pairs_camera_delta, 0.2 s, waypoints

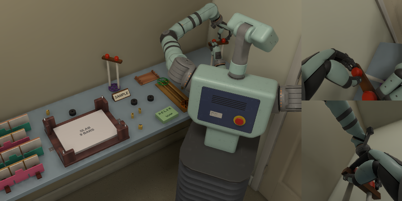R 341 -320 1921, -23 -64 73, 0 -75 -66, 2, tips 13 29 104, 13 48 106, 6 38 52. L 411 -347 1914, -1 75 66, -99 10 -13, 24, tips 13 -22 104, 20 -58 105, 5 -58 104. Base. Camera 1221, 0 -75 -66

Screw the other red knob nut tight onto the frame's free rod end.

R: position x=+1 y=+0 z=+0 rotation rx=-0.1 ry=+0.0 rz=+0.1 grip=-2 thumb thumb_x=+4 thumb_y=+29 thumb_z=-14 index index_x=+8 index_y=-35 index_z=-22 middle middle_x=+0 middle_y=+0 middle_z=+0 | L: position x=+1 y=+1 z=+0 rotation rx=-0.3 ry=-17.4 rz=-15.8 grip=+5 thumb thumb_x=+0 thumb_y=+3 thumb_z=+0 index index_x=+0 index_y=-2 index_z=+0 middle middle_x=+0 middle_y=-2 middle_z=+0 | base forward=+0 left=+0 turn_left=+0.0
